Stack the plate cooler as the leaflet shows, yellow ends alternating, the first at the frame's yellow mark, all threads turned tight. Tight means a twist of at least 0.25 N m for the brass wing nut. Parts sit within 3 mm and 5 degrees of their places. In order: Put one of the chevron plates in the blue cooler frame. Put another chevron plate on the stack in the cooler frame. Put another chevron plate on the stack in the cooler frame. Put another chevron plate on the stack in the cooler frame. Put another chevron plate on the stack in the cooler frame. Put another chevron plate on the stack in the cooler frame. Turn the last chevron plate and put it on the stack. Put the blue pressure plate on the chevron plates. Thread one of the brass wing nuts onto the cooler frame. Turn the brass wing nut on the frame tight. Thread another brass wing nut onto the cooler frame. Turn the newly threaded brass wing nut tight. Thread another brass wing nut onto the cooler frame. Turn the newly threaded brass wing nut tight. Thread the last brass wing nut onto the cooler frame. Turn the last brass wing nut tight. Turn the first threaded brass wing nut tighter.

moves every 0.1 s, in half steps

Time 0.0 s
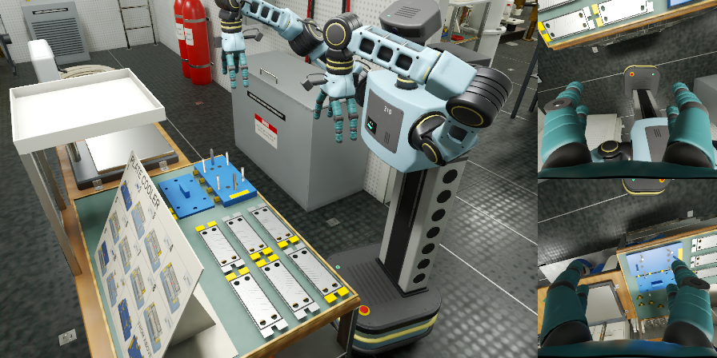C534 R477597535500600500529500404112t519434631i519566631m481566631r481434631e534578572 L544603464500600500471500596112t519566631i519434631m481434631r481566631e607571427

R503500501 L503498501
R503494503e499498496 L503494501
R503480503e499482498 L503480501e498480501
R503462503e499464498 L503462501e498462501
R504446501e499454492 L503446501e496450501
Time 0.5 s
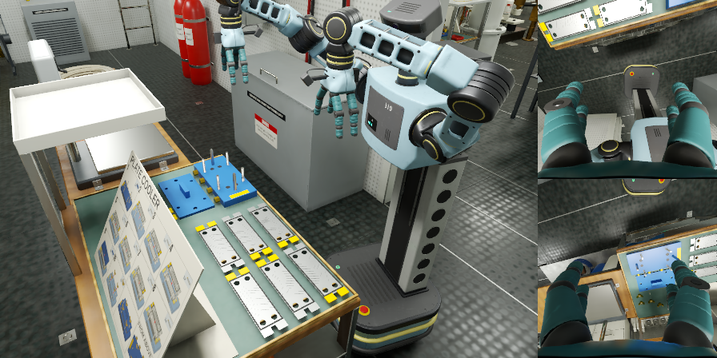C534 R477593535500600500529500404112t519434631i519566631m481566631r481434631e535575572 L544599464500600500471500596112t519566631i519434631m481434631r481566631e607568427

R504442501e499450490 L503442501e496446501
R503448501e497450497 L503446501e496446501
R503462501e497460503 L501462502e498458501
Re497478503
hold
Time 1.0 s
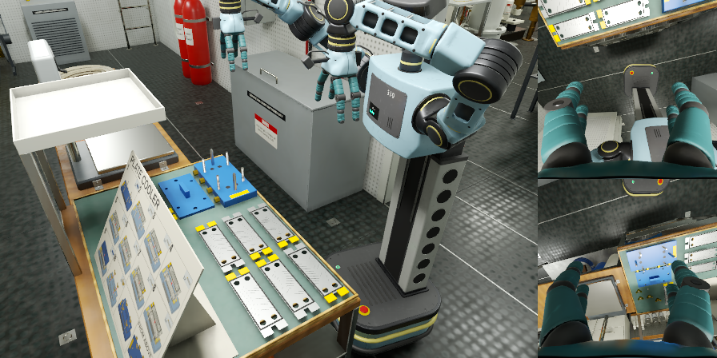C534 R477584535500600500529500404112t519434631i519566631m481566631r481434631e534565572 L544590464500600500471500596112t519566631i519434631m481434631r481566631e607558427

hold
hold
B501501503
B506507514
B512515531
B518524547
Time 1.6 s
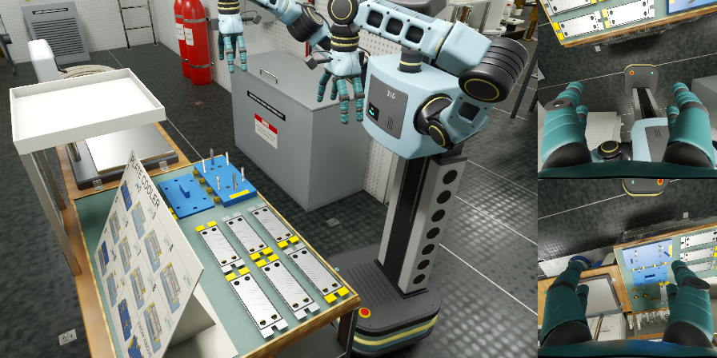C534 R476584528500600499533499406112t519434631i519566631m481566631r481434631e531565564 L545589459500600499467501594112t519566631i519434631m481434631r481566631e610558423

L501502485 B522529558
B524532563
B523531562
B520527554
B515520540
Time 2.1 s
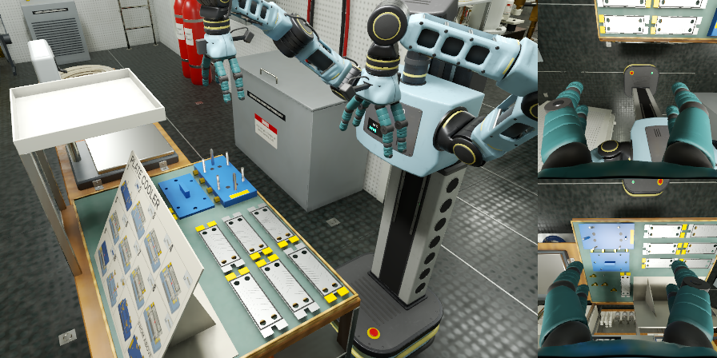C534 R475584475500600501553501415112t519434631i519566631m481566631r481434631e521565526 L558590423500600501447499585112t519566631i519434631m481434631r481566631e628558404

B509511523
B505505512
R498502513 B509506518
B518512534
B527519550
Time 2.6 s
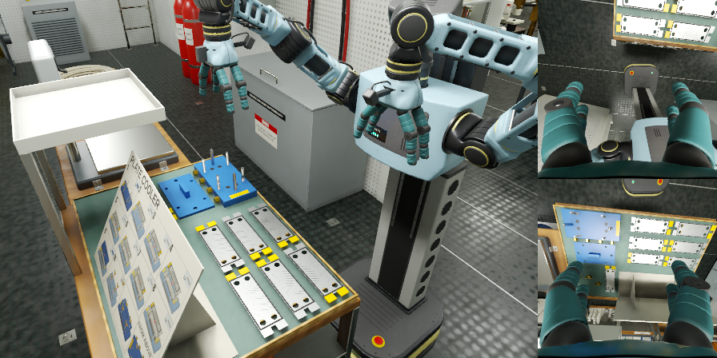C534 R477583462500600499559499419112t519434631i519566631m481566631r481434631e518565509 L563589416500600499441501581112t519566631i519434631m481434631r481566631e636558398

B533523560
B534524563
B531522558
B526518548
B517512533
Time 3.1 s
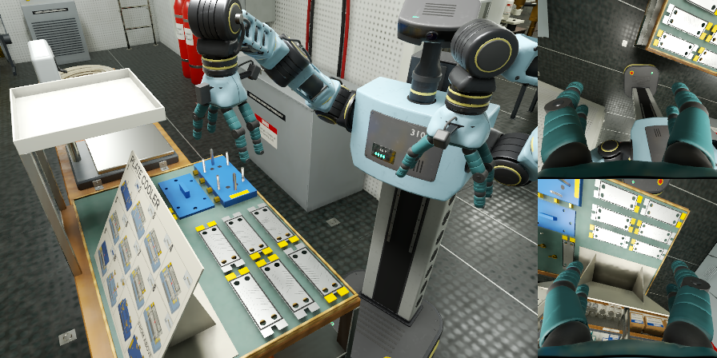C534 R485584408500600501576501435112t519434631i519566631m481566631r481434631e513565470 L579590383500600501424499565112t519566631i519434631m481434631r481566631e652558386

B507505515
hold
hold
hold
hold
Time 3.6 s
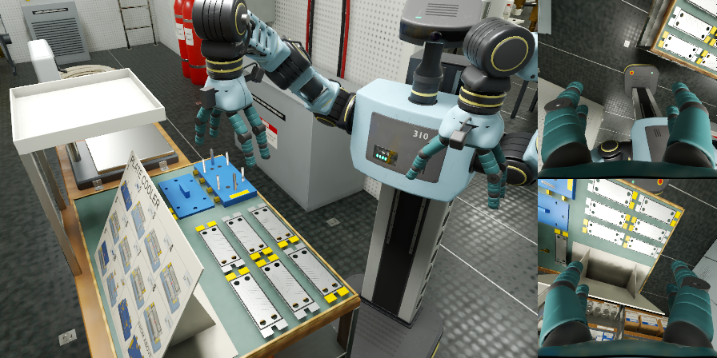C534 R486584404500600500577500437112t519434631i519566631m481566631r481434631e513565466 L581589382500600500423500563112t519566631i519434631m481434631r481566631e654558385

hold
hold
hold
hold
hold
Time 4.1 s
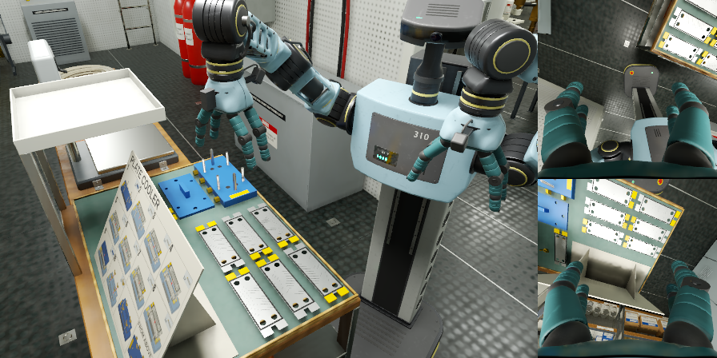C534 R486584404500600500577500437112t519434631i519566631m481566631r481434631e513565465 L581590381500600500422500563112t519566631i519434631m481434631r481566631e654558385

hold
hold
R488502502497480505500
R472502503493456511500
R448504502488424521500
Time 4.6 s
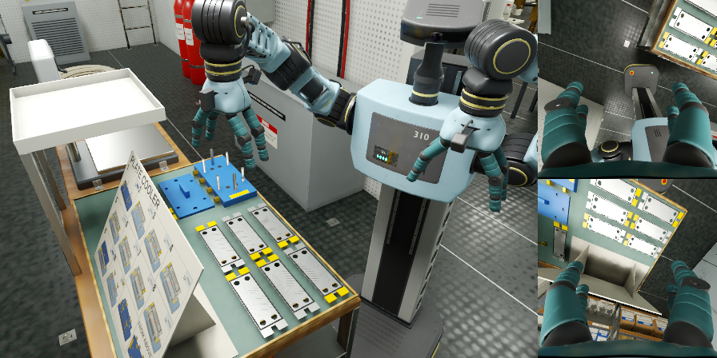C534 R484584403498600499583501445112t519434631i519566631m481566631r481434631e513565466 L581590381500600500422500563112t519566631i519434631m481434631r481566631e654558385

R431504501486398528500
R418502499488382535500
R415498498493376542500
R415494498497376549500
R416490500503378554500
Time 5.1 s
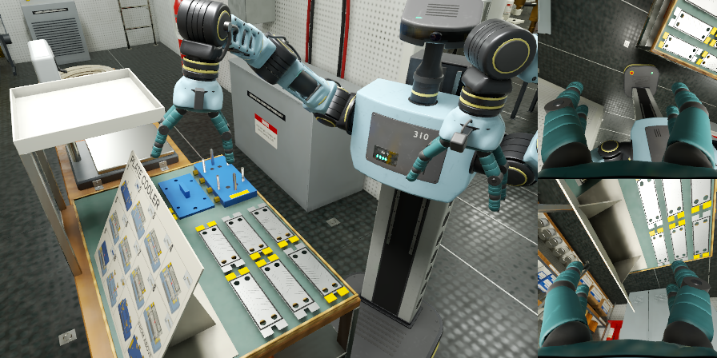C534 R469585402482597484597520515112t519434631i519566631m481566631r481434631e505565476 L581590381500600500422500563112t519566631i519434631m481434631r481566631e654558385

R417486502507382559500
R418482501512384561500
R419478503515386567500
R423476504520392569500e478506537
R434478505518410561500e483504531
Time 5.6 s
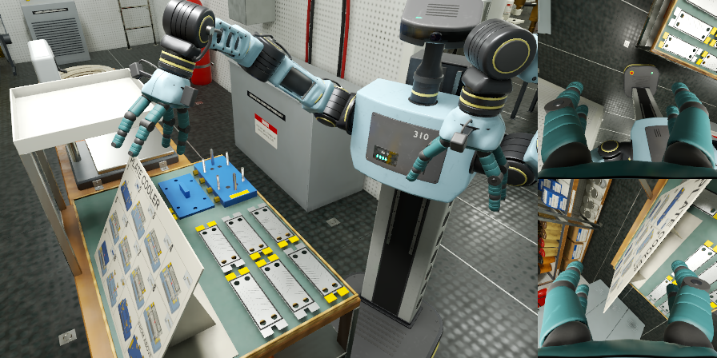C534 R451581402463587467536546581112t519434631i519566631m481566631r481434631e499567484 L581590381500600500422500563112t519566631i519434631m481434631r481566631e654558385

R451482503516434549500
R472488503510462530500
R488494502505482515500
hold
hold
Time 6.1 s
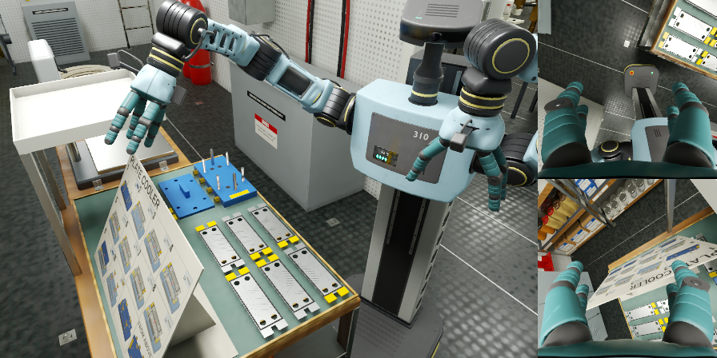C534 R442578402455579459489541591112t519434631i519566631m481566631r481434631e498567487 L581590381500600500422500563112t519566631i519434631m481434631r481566631e654558385

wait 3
R503498503
R506498504
hold
R503498503
hold
hold
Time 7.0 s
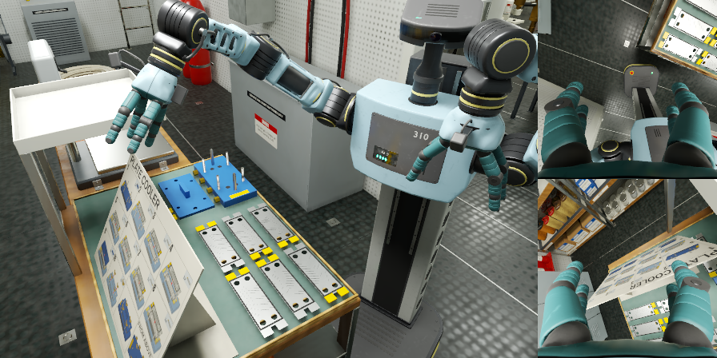C534 R442578402455579459489541590112t519434631i519566631m481566631r481434631e497567488 L581590381500600500422500563112t519566631i519434631m481434631r481566631e654558385

hold
R525518513505500496500t500506500i500494500m500494500r500506500
R549542526511500488500t500512500i500488500m500488500r500512500
R575568543525500473500t500512500i500488500
R593588552538500460500t500511500i500489500m500489500r500511500
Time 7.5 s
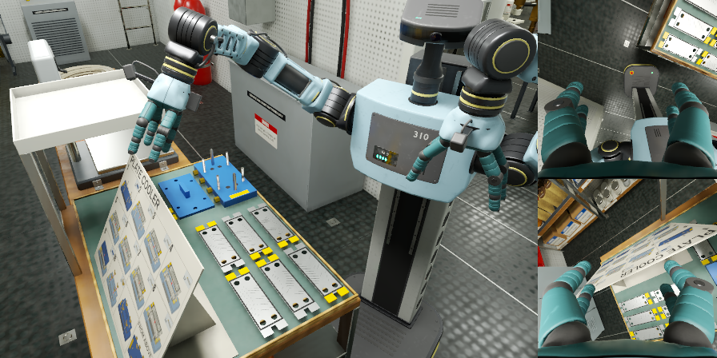C534 R451586407462586465493534594092t519446631i519555631m481555631r481445631e496567492 L581590381500600500422500563112t519566631i519434631m481434631r481566631e654558385

R605602556545500452500t500511500i500489500m500489500r500511500
R607608558548504447500t500511500i500489500m500489500r500511500
R608608561543524446500t500511500i500489500m500489500r500511500
R609608563536548450500t500504500i500491500m500491500r500509500e485518513
R608608568522576463500t500504500i500496500m500496500r500504500e484514541
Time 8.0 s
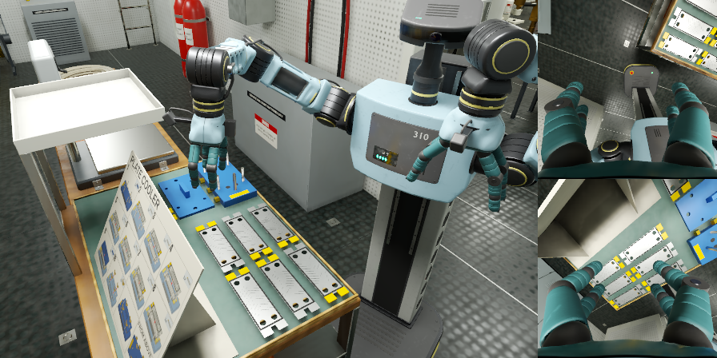C534 R474610419494600495517506598065t519460631i519540632m481541632r481459632e493571495 L581590381500600500422500563112t519566631i519434631m481434631r481566631e654558385

R606610573512594477500t500501500i500499500m500499500r500501500e485514564
R593616579505604488500t500506499i500493499m500493499r500507499
R573622581502604493500t500500499i500500499m500500499r500500499e475544578
R535632569501592496500t500505499i500492499m500492499r500508499e466568564
R500636551501574497500t500498500i500502500m500501500r500499500e466578543
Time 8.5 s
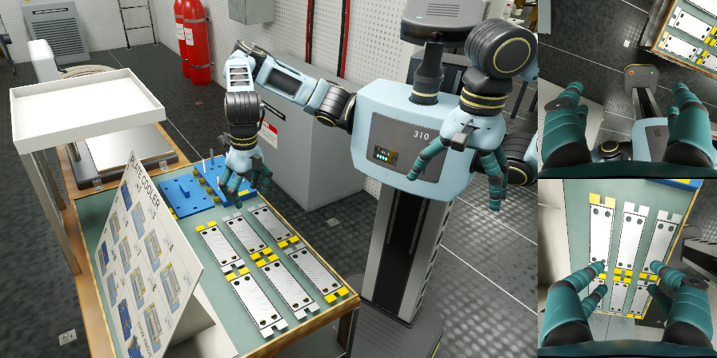C534 R489636435499600500578501563056t519464630i519536631m481536631r481464631e488578510 L581590381500600500422500563112t519566631i519434631m481434631r481566631e654558385

R485622530501546497500e472574524
R487600517e480556511
R496572508m500502500r500498500
R501550504500502500500
R503528503
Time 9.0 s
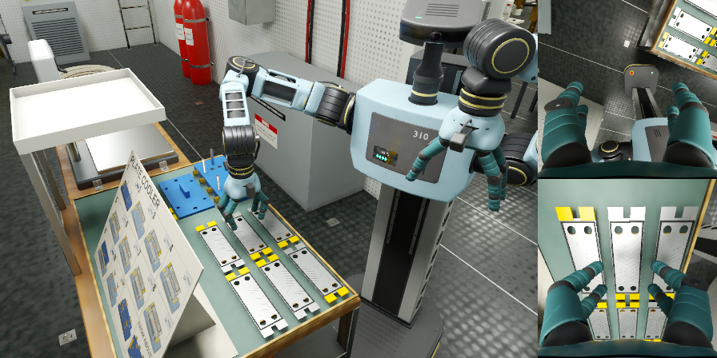C534 R487655438500600501586500551061t519462631i519539631m481538631r481462631e484589513 L581590381500600500422500563112t519566631i519434631m481434631r481566631e654558385

hold
hold
hold
hold
R503526501
R502552499
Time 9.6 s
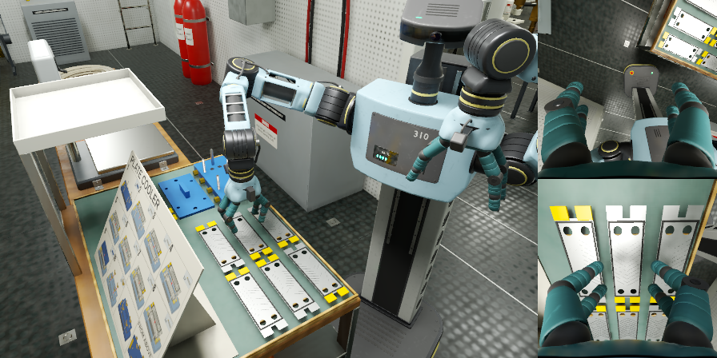C534 R487656438500600500586500551061t519461631i519539631m481538631r481462631e484590513 L581590381500600500422500563112t519566631i519434631m481434631r481566631e654558385

R503564501e491532492
R503554501498500501500e492532494
R503538501
R503522501
hold
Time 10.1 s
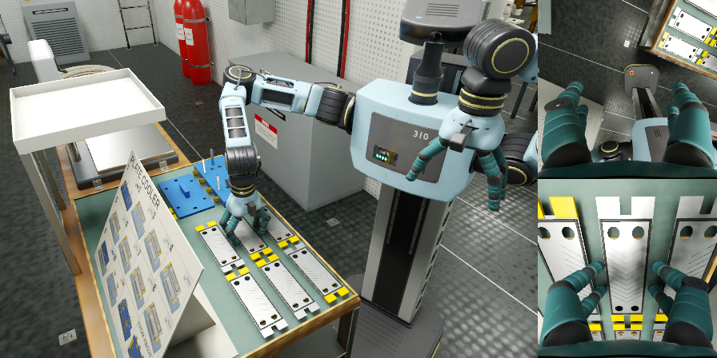C534 R487667438500600500586500551061t519461631i519539631m481538631r481462631e482595512 L581590381500600500422500563112t519566631i519434631m481434631r481566631e654558385

hold
R500500500
hold
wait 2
Rt500505500i500495500m500495500r500505500
R503498501
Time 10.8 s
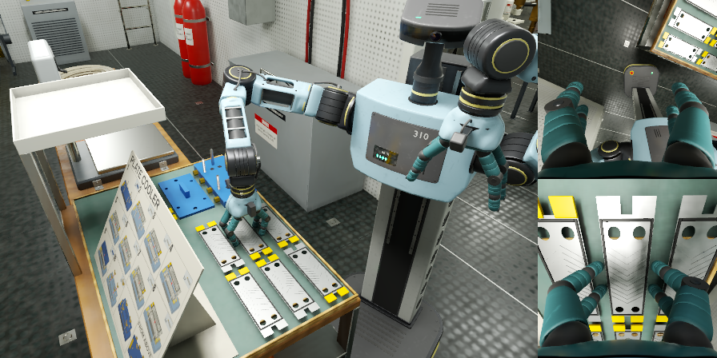C534 R487668437500600500586500551060t519462631i519538631m481538631r481462631e482595512 L581590381500600500422500563112t519566631i519434631m481434631r481566631e654558385

Rt500505500i500495500m500495500r500505500
Rt500501500i500499500m500499500r500501500
Rt500504499i500493499m500493499r500507499
Rt500508499i500487498m500486498r500513498
Rt500511498i500482497m500482497r500518497
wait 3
R501482502
R501454504
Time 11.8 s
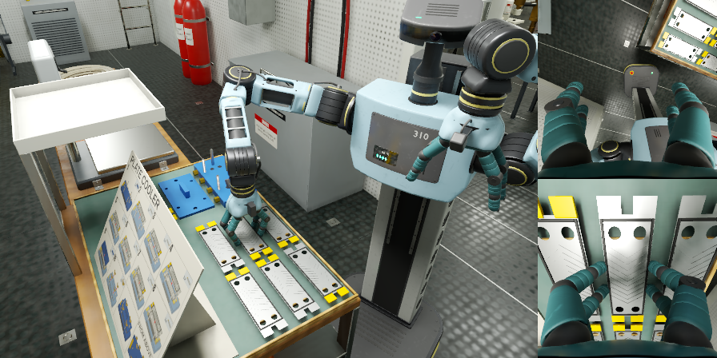C534 R487667438500600500586500551051t519467630i519534631m481533631r481466631e482595512 L581590381500600500422500563112t519566631i519434631m481434631r481566631e654558385

R497420516
R491392537
R479388570
R469404605
R459428631
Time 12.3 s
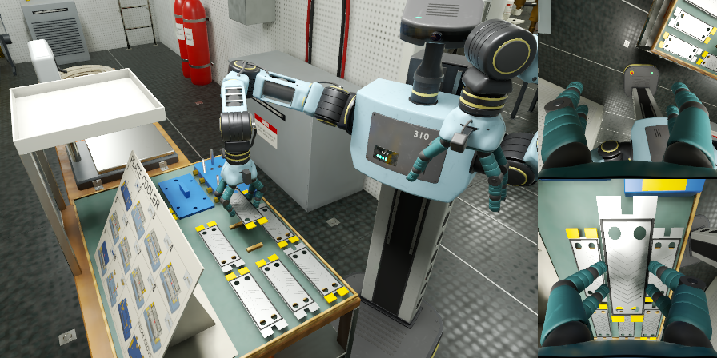C534 R484647447499600499586501551051t519467630i519534631m481533631r481467631e485595525 L581590381500600500422500563112t519566631i519434631m481434631r481566631e654558385

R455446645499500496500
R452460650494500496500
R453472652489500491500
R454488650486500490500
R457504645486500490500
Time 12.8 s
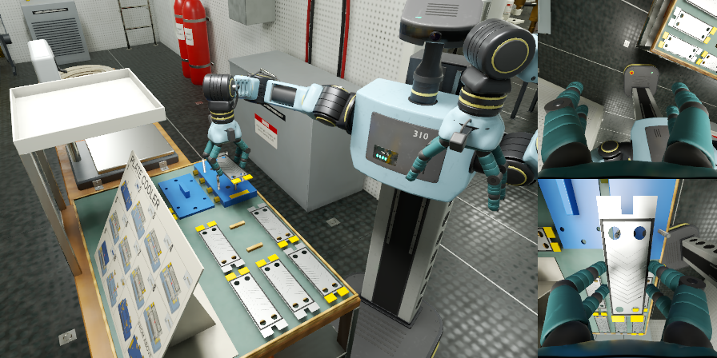C534 R473639478504600491586501551051t519467630i519534631m481533631r481467631e497613549 L581590381500600500422500563112t519566631i519434631m481434631r481566631e654558385

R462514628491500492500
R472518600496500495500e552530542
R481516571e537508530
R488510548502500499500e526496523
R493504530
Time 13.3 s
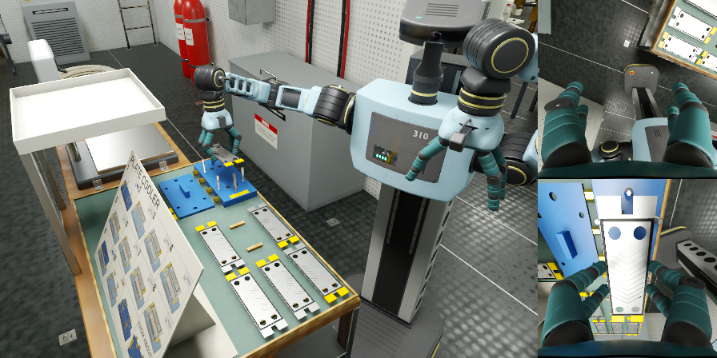C534 R467642499508599486586500551051t519467630i519534631m481533631r481467631e508621558 L581590381500600500422500563112t519566631i519434631m481434631r481566631e654558385

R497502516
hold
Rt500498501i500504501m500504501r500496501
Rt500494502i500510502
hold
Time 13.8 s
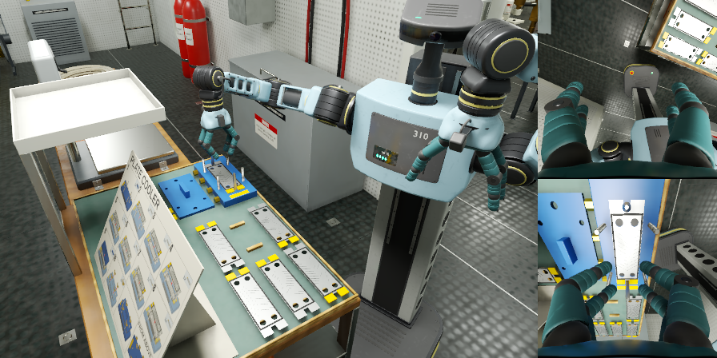C534 R466643501508599486586500551039t519471630i519526630m481526630r481474630e509621559 L581590381500600500422500563112t519566631i519434631m481434631r481566631e654558385

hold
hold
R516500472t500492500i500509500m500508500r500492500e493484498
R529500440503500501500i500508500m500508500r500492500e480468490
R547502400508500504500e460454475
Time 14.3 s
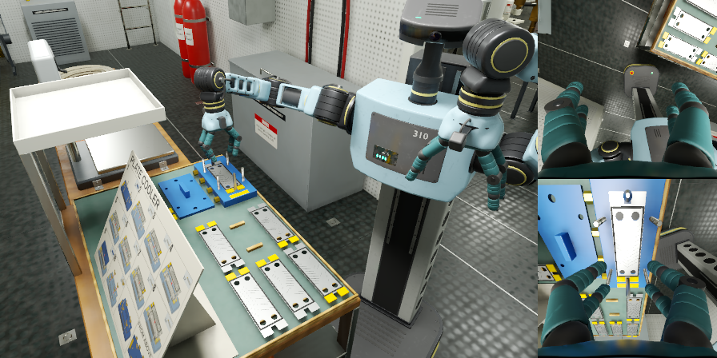C534 R468643497508599487586500551055t519464631i519535631m481535631r481465631e508619558 L581590381500600500422500563112t519566631i519434631m481434631r481566631e654558385

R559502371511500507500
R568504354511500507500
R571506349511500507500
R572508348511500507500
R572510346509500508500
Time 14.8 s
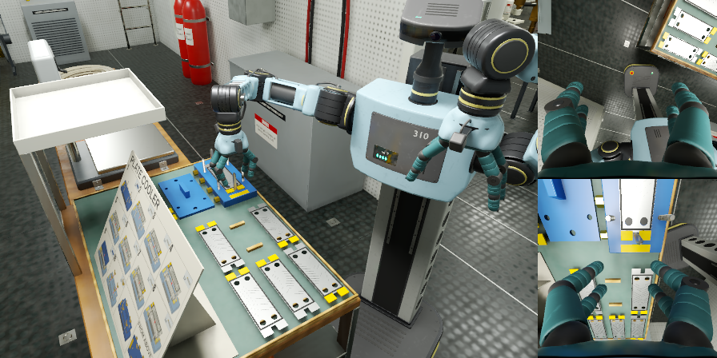C534 R481644467502600497586500551060t519462631i519538631m481538631r481462631e492607542 L581590381500600500422500563112t519566631i519434631m481434631r481566631e654558385

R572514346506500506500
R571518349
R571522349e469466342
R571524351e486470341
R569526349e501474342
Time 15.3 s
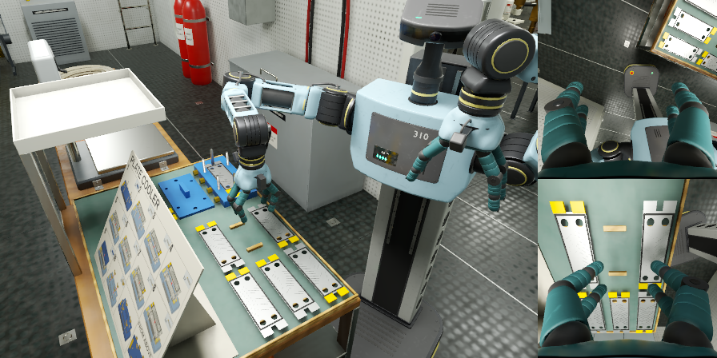C534 R495648435500600501586500551060t519462631i519538631m481538631r481462631e482598509 L581590381500600500422500563112t519566631i519434631m481434631r481566631e654558385

R569526351e516486341
R566526354
R565524363
R553520386
R543516412
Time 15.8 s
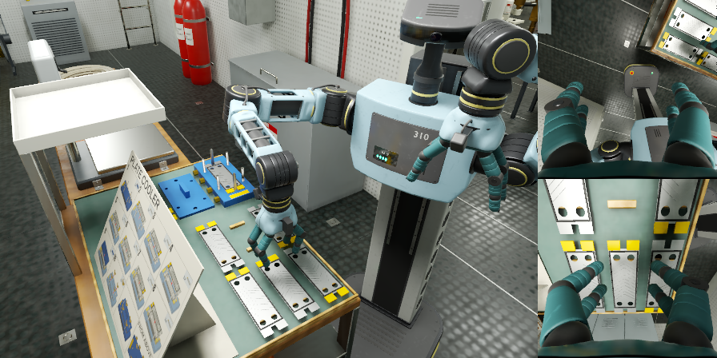C534 R507653407500600501586499551060t519462631i519538631m481538631r481462631e487597478 L581590381500600500422500563112t519566631i519434631m481434631r481566631e654558385

R529510440
R519506462
R508502480498500501500
R504502492
R501500497
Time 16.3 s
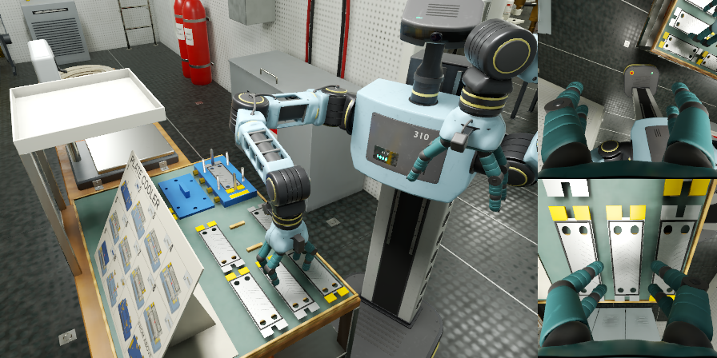C534 R512656396500600500586500551060t519462631i519538631m481538631r481462631e491598469 L581590381500600500422500563112t519566631i519434631m481434631r481566631e654558385

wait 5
R499498503
hold
R499498503
hold
hold
R499526503
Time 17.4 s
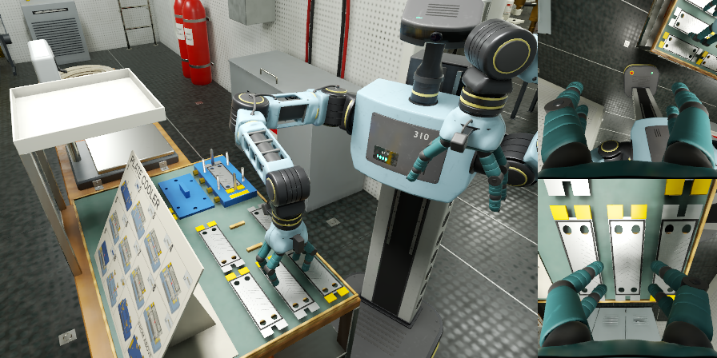C534 R512656395500600500586500551060t519462631i519538631m481538631r481462631e491598469 L581590381500600500422500563112t519566631i519434631m481434631r481566631e654558385

R499552503
R499562503
R501554502
R501538502
R503522503
